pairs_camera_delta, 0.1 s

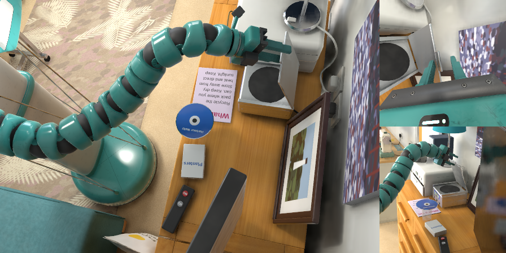R 241 -191 868, 95 13 29, 31 -31 -90, 38. Camera 2122, -13 -34 -93

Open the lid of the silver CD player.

position x=+3 y=-1 z=-2 rotation rx=+0.1 ry=+0.1 rz=-0.2
